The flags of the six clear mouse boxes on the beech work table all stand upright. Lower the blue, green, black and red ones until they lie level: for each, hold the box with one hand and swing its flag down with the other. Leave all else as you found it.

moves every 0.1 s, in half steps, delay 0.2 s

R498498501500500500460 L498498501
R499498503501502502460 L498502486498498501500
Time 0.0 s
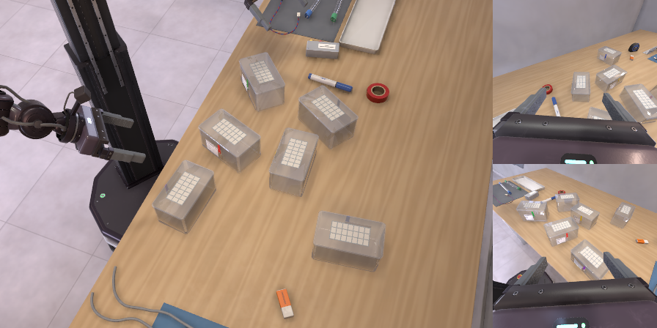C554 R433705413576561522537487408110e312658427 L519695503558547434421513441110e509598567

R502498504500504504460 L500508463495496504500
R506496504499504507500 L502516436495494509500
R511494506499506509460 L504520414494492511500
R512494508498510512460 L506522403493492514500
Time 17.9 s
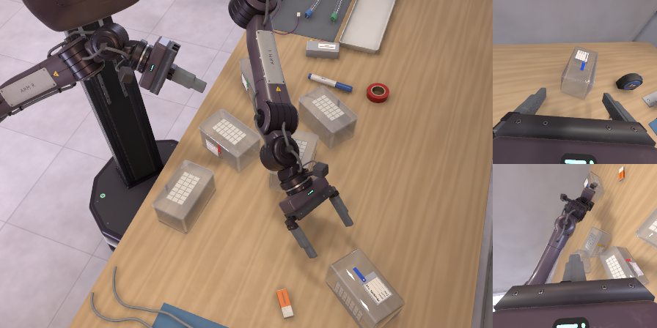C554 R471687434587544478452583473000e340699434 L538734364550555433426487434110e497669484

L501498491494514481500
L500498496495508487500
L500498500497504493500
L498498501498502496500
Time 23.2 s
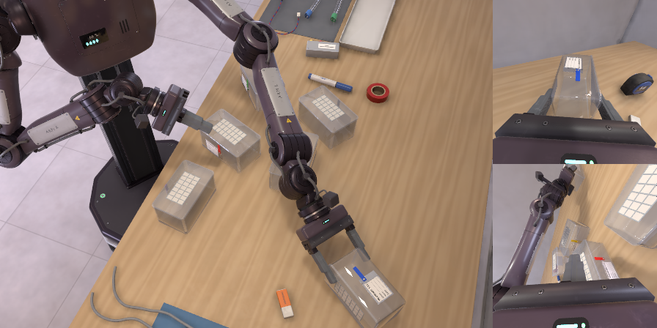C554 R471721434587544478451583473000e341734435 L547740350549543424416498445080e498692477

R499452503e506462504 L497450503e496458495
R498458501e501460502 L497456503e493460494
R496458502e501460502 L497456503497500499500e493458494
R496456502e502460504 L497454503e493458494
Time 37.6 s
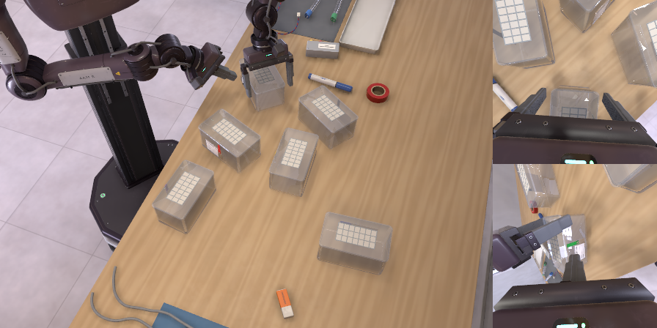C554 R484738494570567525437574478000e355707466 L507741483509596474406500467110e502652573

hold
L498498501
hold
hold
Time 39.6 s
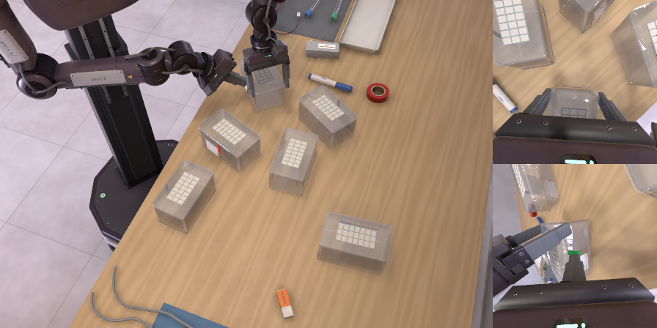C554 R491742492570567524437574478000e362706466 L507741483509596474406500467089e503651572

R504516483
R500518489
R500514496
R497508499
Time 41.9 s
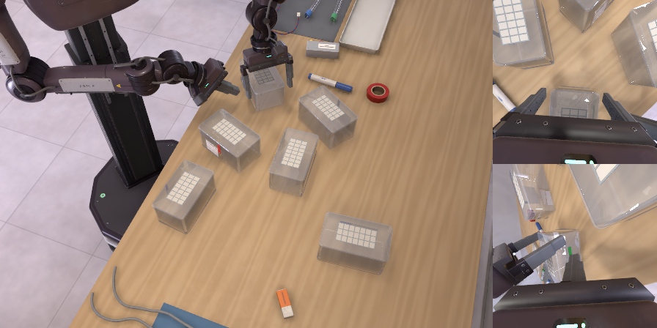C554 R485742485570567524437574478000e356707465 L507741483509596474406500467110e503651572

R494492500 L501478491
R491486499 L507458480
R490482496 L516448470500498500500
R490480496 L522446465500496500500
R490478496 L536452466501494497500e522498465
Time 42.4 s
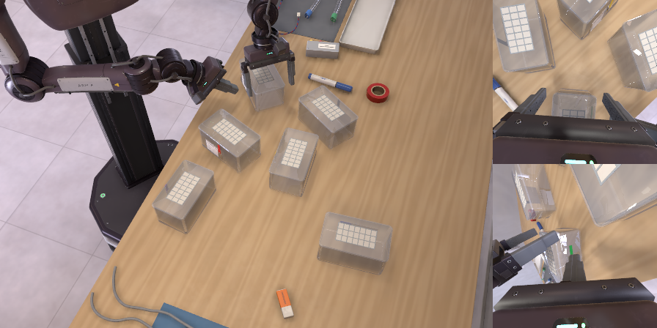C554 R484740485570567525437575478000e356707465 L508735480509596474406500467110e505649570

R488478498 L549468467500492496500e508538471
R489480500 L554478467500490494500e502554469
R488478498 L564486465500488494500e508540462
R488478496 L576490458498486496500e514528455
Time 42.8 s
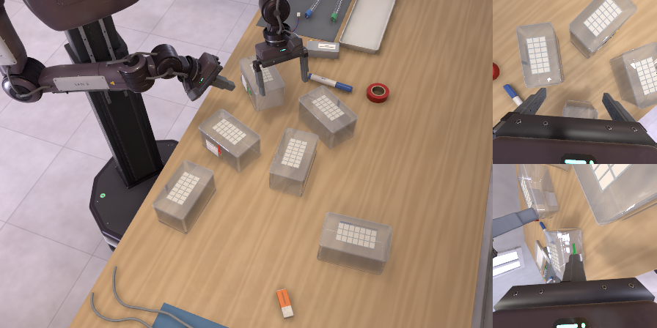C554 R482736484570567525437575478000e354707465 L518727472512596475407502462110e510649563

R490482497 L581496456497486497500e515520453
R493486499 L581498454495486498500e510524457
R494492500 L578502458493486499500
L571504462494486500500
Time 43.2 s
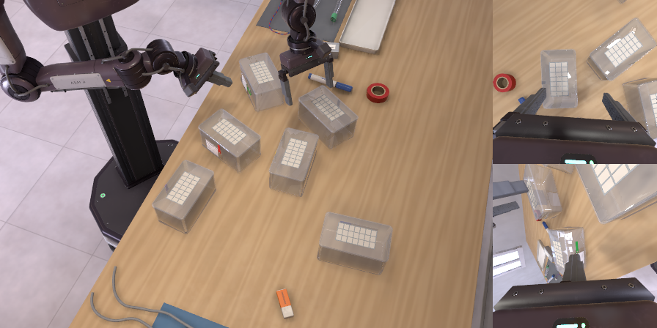C554 R480732483570567524437575478000e353707465 L533726464517595475411503454110e512656554

R496498502 L555502471494490500500
L537500479496494500500
L520500490497496499500
L506498498497498499500
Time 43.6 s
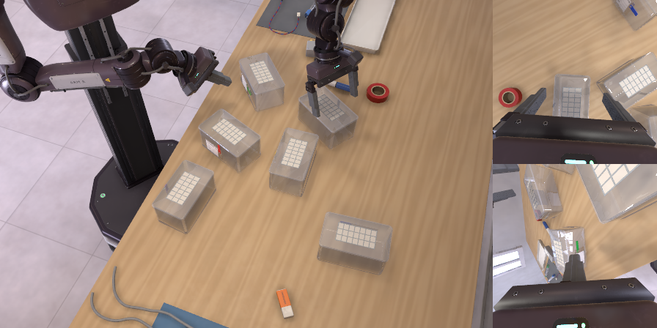C554 R480731483570567524437574478000e353707465 L549727455518594472416500445110e513662545

L500498500
hold
hold
L500514496
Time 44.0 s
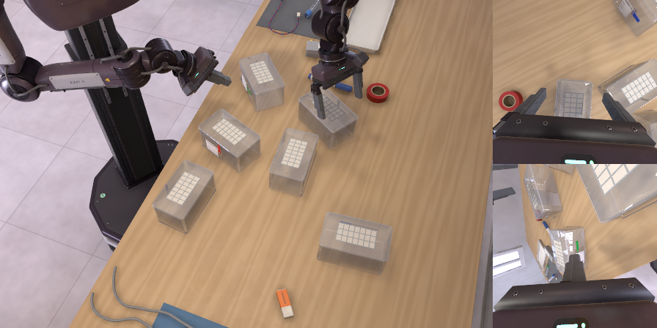C554 R480731483570567524437575478000e352707465 L551727454519594471417500444110e513662543

L503534490
L505548487
L507554486500500500468
L505544487
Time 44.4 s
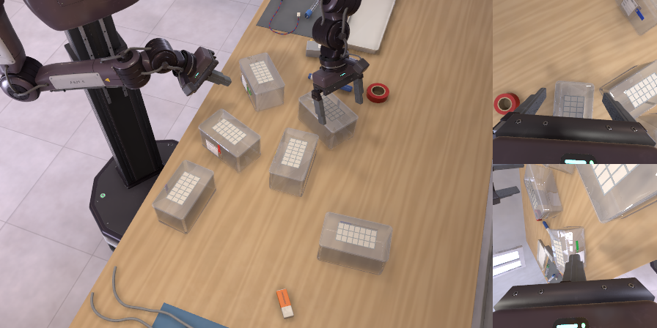C554 R480731483570567524437574478000e353707465 L552733453519594471417500444110e513664542

L503532492
L501514497
hold
L496498502
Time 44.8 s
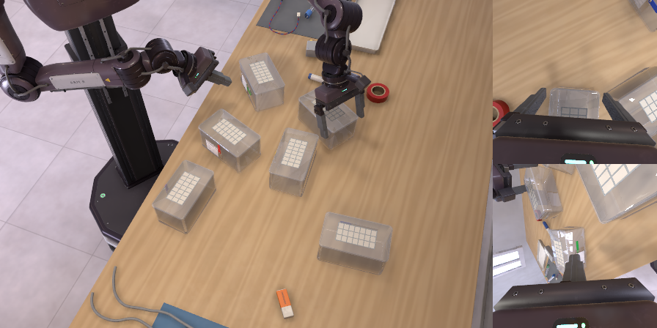C554 R480731483570567524437574478000e353707465 L554741450519594472417500444110e512668538

hold
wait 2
Re504500483
R498498501e507498449
Re512494424
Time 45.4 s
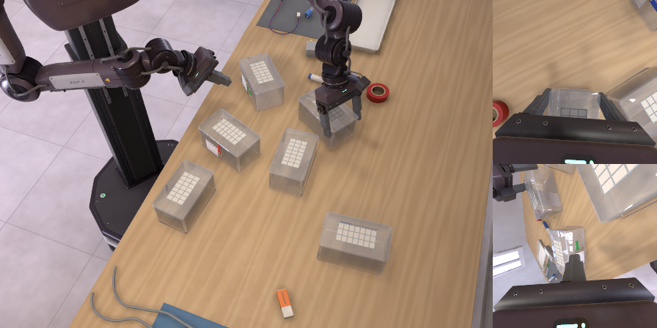C554 R480731483570567525437574478000e353707465 L554742450519594471417500444089e511668538

R497498499e516488418
Re519484419
Re522478422
Re524474426
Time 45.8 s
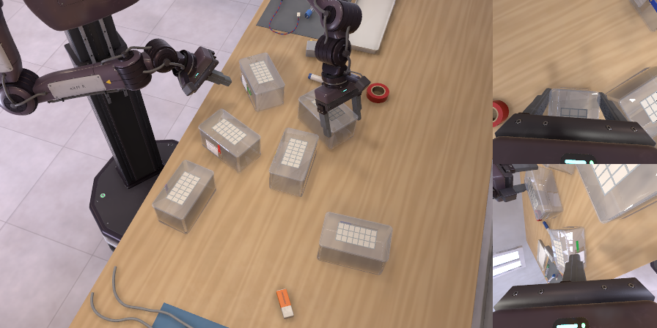C554 R480731483570567524437574478000e354705451 L554742450519594471417500444089e511668538

Re527468429
Re530464430
Re533460433
Re535458438
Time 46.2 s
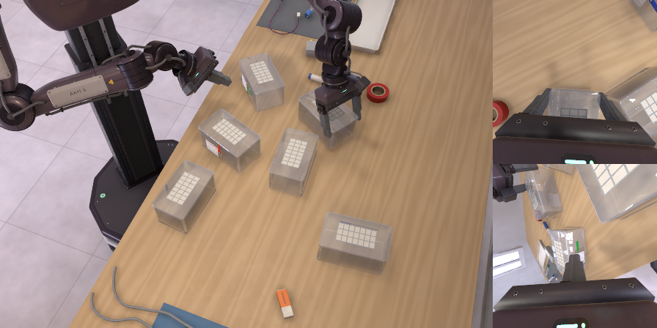C554 R480731483571567524437575478000e359700435 L554742450519594471417500444089e511668538

Re537452442
Re540448445
Re542444450
Re543442457
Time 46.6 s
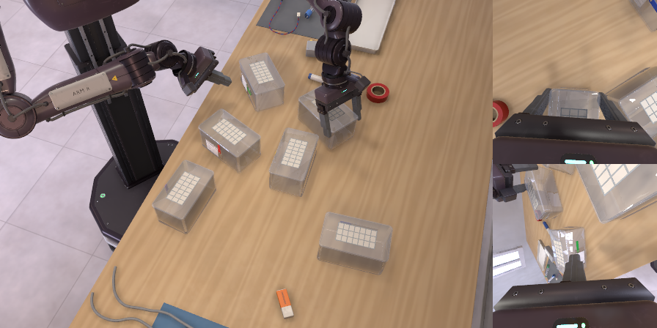C554 R480731483570567524437575478000e366690421 L554742450519594471417500444089e511668538

Re545438462
Re547436468
Re550434473
Re550432480
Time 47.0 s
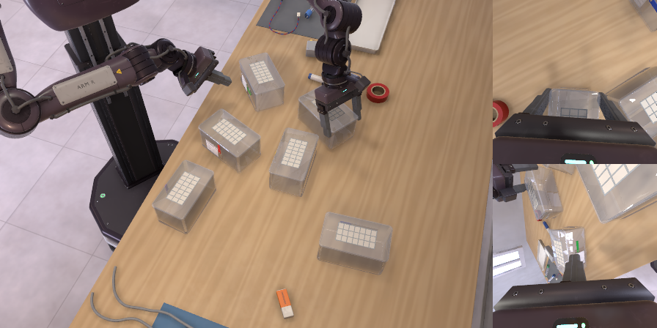C554 R480731483571567524437575479000e376677411 L554742450519594471417500444089e511668538

R497498499e547434487 L498492501
R495492489499502507500e529454492 L498470501
R495484478496506517500e518472497 L496440500
R493476466493510525500 L493412499500498500500
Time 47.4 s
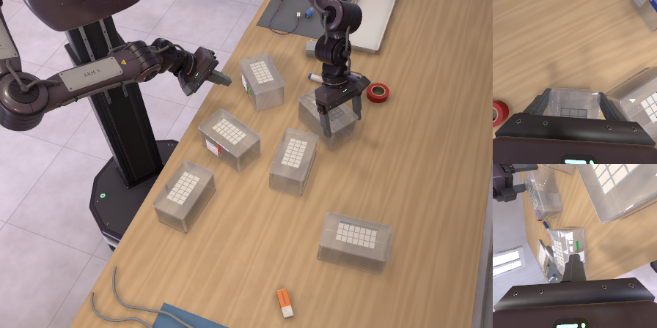C554 R480731483570567524437575478000e386663406 L554742450519594471417500444089e511668539

R493472457490512528500 L488398492500496500500e518468486
R495470450489516531500 L470406475502486499500e520466470
R495468446484518530500 L450426458502476499500e521468450
R493468445483518526500 L434458443500468500500e517476435
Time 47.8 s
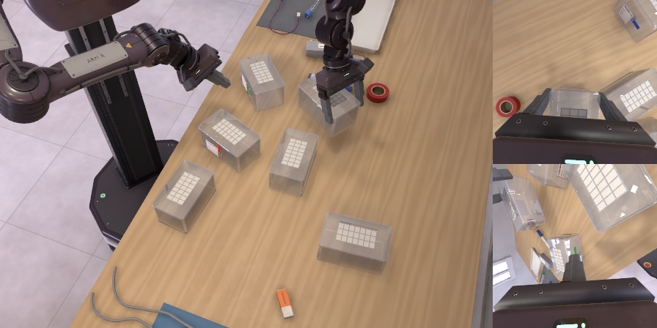C554 R479727476560578517424562480000e390657406 L553725449519594471418499443089e514663539

R494468442479520524500e550452523 L426484435500462500500e511480422
R496470441475522519500e553436528 L421494433500462500500e511466411
R497472445473522513500e551426531 L422496435501462502500e509444401
R496476448472522505500e543428532 L422496437501462502500e502432393
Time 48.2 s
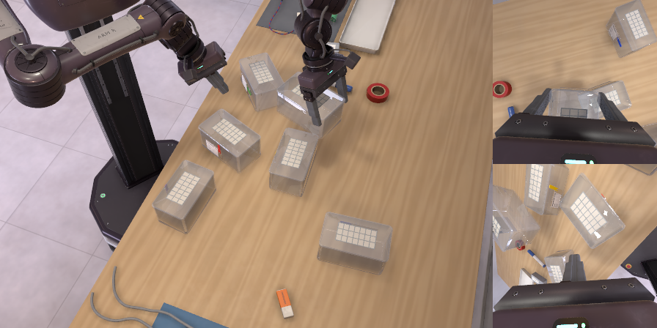C554 R479720464544590499411544485000e399648409 L541716438526594477433500425089e518657526

R499478449470520499500e537436532 L425496438500462500500e488432386
R499482451469518493500e531448535 L423496438500462500500e471438380
R500484452469516489500 L422496437500462500500e455440378
R499486451469516487500 L422496437500460500500e441446382
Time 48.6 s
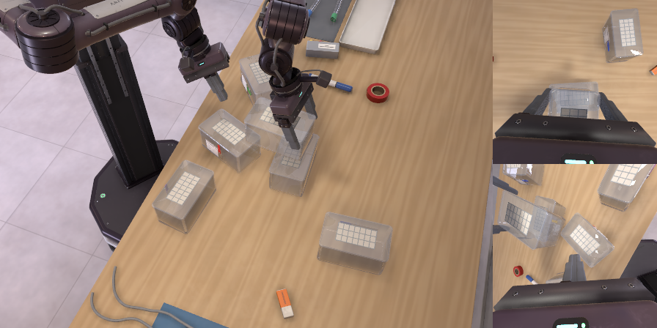C554 R479715451538589473407537492000e408633415 L524716423531594485457500410089e518644504

R501488444471514486500 L423494438500462500500e429456389
R506494424478510489500 L426496441500464500500e418468400
R510502407486506493500 L432496445500468500500e414482412
R510508403 L446498457500476500500e429492438
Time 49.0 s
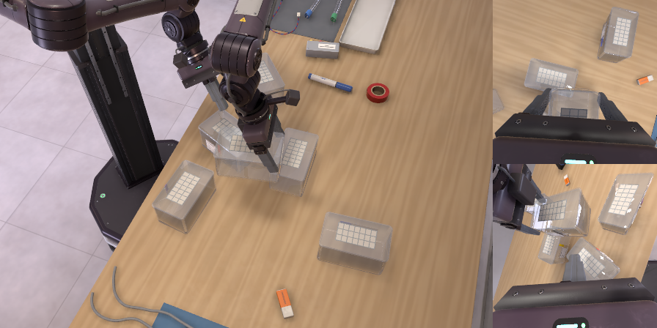C554 R480712440541576450410544493000e413628421 L508716409534594495486500401089e506632479

R509510412 L463498472500484500500e447494459
R508506436 L480496489498490501500e469496476
R505504464 L491496499e485496489
R500500485 Le494498496
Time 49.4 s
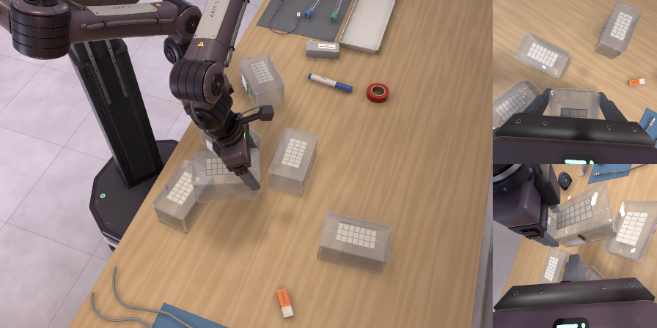C554 R482714419541572444411546493000e407627414 L497716399535594502505500400089e491628465

R499500498 L498498505501500502500
hold
hold
hold
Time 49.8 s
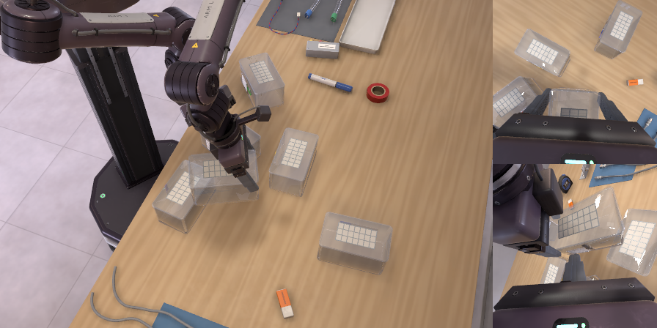C554 R483715414542572444411546493000e405626412 L496715398535594502507500400089e490627464

hold
hold
hold
L498496505
R498496501
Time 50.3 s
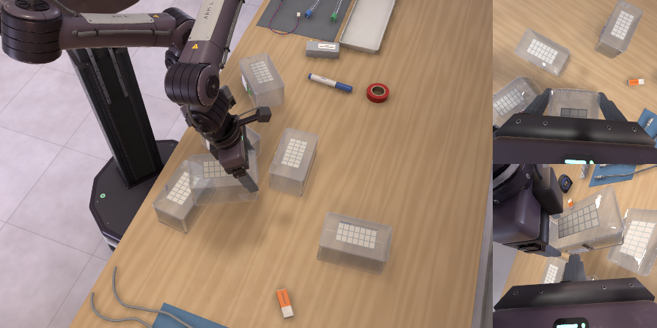C554 R483715414542572444411546493000e405627412 L496715398534594503507500400089e489628464

hold
R496498502
hold
hold
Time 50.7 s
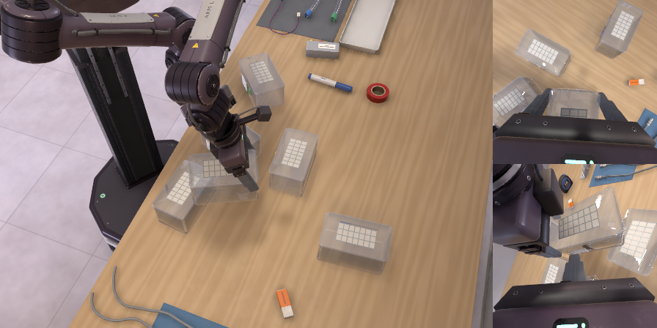C554 R483715414542572444411546493000e405626412 L496715399534594503507500400089e490627464

R496498495
R494498485
R492498481
R493500488
R485500495
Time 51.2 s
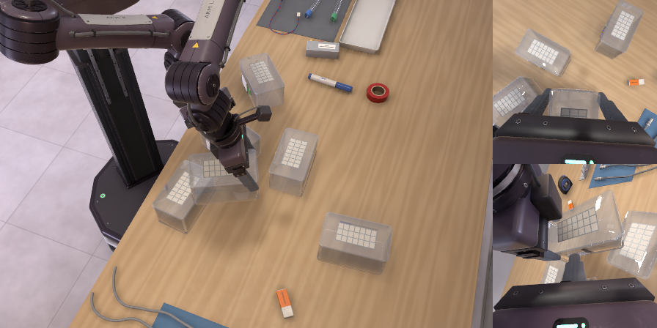C554 R483715412542572444411546493000e404626411 L496715399534594503507500400089e490627464

R471498497
R464500497
R465504499
R470508499 L497498503
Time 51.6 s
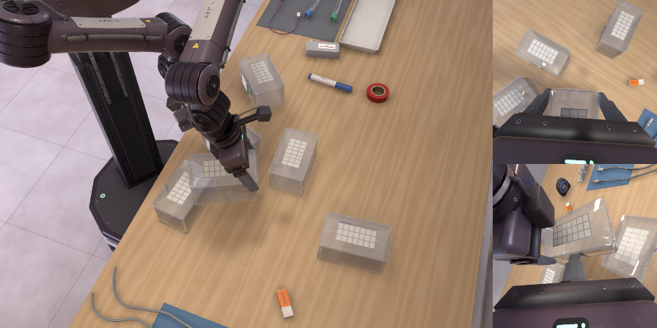C554 R480715410542572444412546493000e401626409 L496715399534594503508500400089e490627464

R476512499
R485514500
R492514501
R494510502
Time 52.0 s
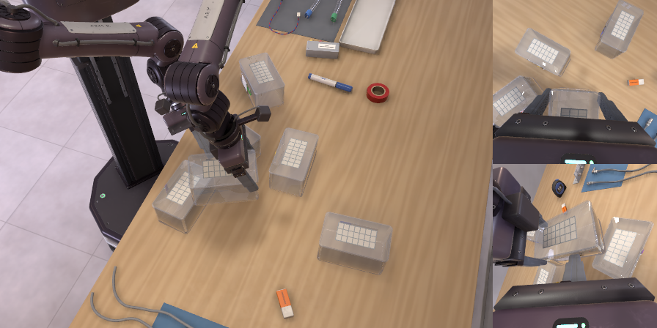C554 R474717409542572444412546493000e398626406 L496715399534594503508500400089e490627464

R496504502
R497498510
R498492520
R498480533e516492513
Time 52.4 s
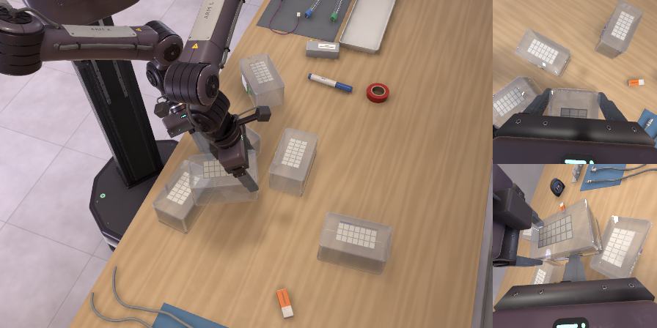C554 R473719410542572444412546493000e398627406 L496716399535594502508500400089e490628464

R500470543
R500474537
hold
hold
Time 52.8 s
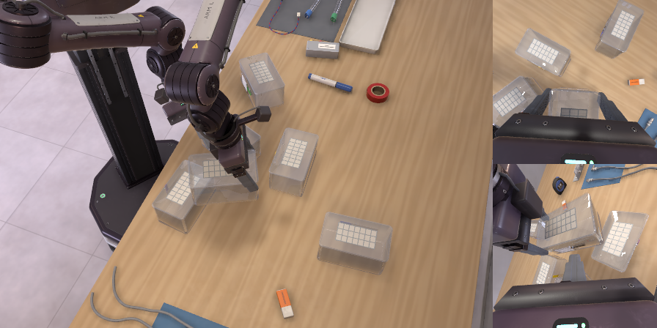C554 R473715417542572444412546493000e401626409 L496715399534594503507500400089e490628464

hold
hold
hold
R495498526 L514496518500510500500e516486513
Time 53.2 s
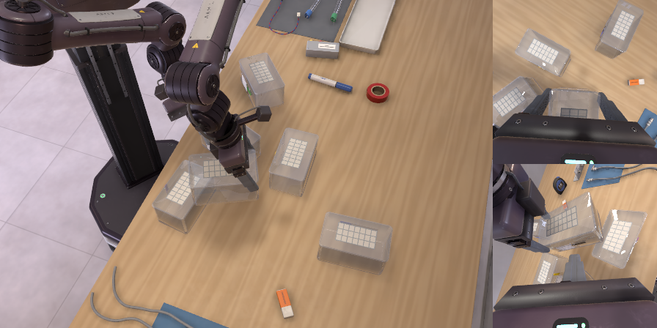C554 R473714417542572444411546493000e402626409 L496715399534594503507500400089e490628464

R494498548e528496527 L533496532500518500500e535470529
R495498552e534484536 L550496549498526501500e552458548
R498498542e527490528 L561498559499532503500e561462564
R497498525 L567498563501534502500e566478577
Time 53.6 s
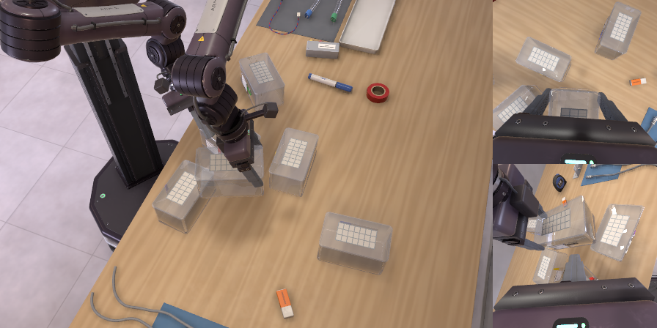C554 R472714422542572445412546493000e405625412 L499715401535594500500500400089e494624468

L569498563500536500500e564494584
L567498559500536500500
L565498560500534500500
R496498502 L564496562500534500500
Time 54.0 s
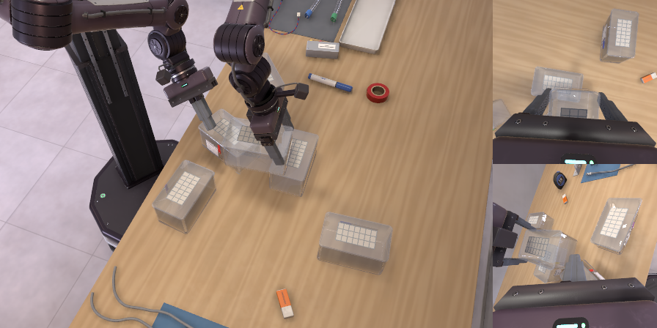C554 R472714428542572444411546493000e409624416 L516716417533594490471500404089e509618485

L566498566500536500500e538516599
L567496563501536502500e532526604
L567498563501536502500e521526599
L564498560500536500500e512524592
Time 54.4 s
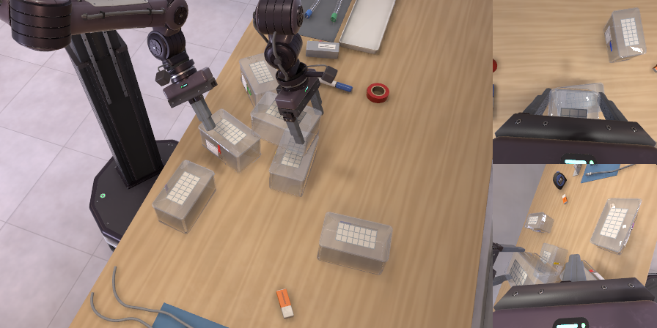C554 R472714428542572444411546493000e408624416 L532716430529594482447500416089e519618507

L564500562499536498500e505522582
L564508562500534500500
L558524556500532500500
L537556537500522500500e500532522
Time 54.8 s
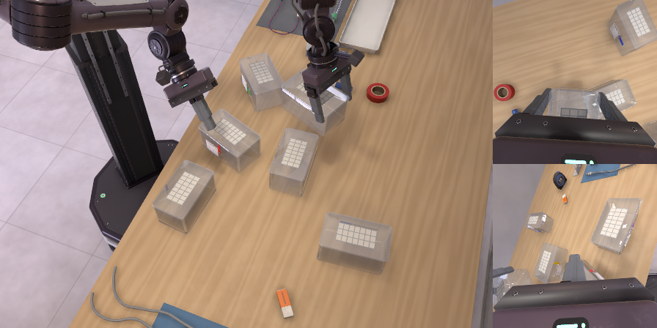C554 R472714428542572444411546493000e408624416 L545716442524594475428500431089e522624529

L515584515500510500500
L502590506
L496578500
L494552500
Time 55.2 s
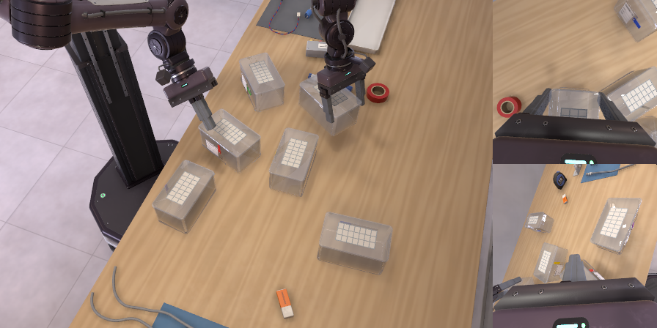C554 R472714428542572444411546493000e408624416 L554731450518594471417499444089e522630535

L494528500501500497521
L494510502
L494502502
hold
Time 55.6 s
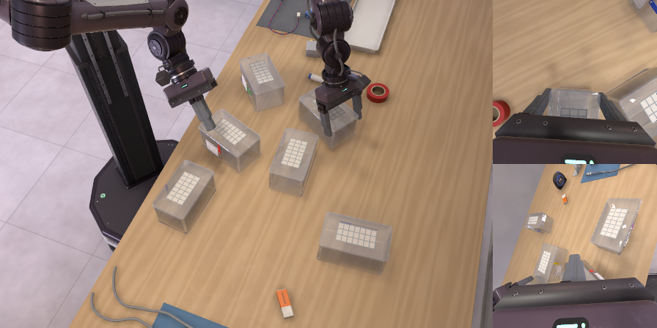C554 R472714428542572444411546493000e408624416 L554742450520594471417500444089e522634531

hold
hold
hold
hold
hold
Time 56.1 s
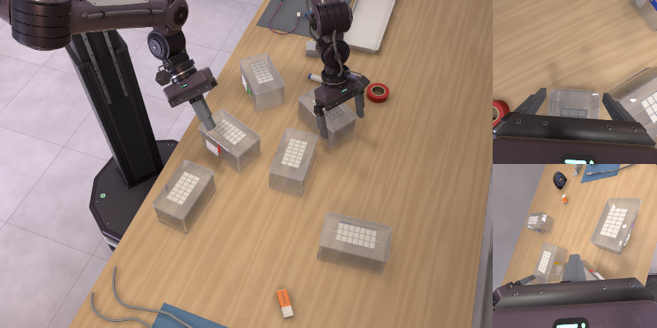C554 R472714428542572444411546493000e408624416 L554742450520594472417500444110e522634530

hold
R496498500 L497498499
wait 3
R493502503508502499500 L492474507
R489504505518504497500 L484450513
R483508507526506494500 L464436512500498500500
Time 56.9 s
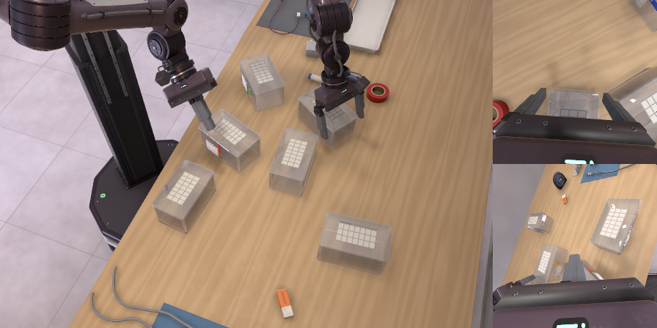C554 R472714428542572444411546493000e408624416 L554742450520594472417500444110e522634530

R480510508532506493500 L444434506501496502500
R478512509535508490500 L423448492503494501500e497482503
R480512508534508488500 L407468479503492501500e502486480
R481516508533508486500 L401484474503492501500e505492464
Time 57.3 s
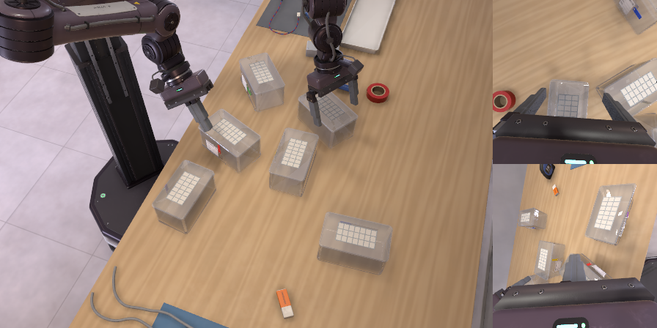C554 R470716429542580456413549505000e400625408 L547730452519594472418500443110e521631538

R481516508533508485500 L401490474503490501500e505494453
R480518508531510481500 L399492474503490501500e504492440
R480520508530510479500 L397494475501490502500
R481520508529510475500 L399498474501492502500
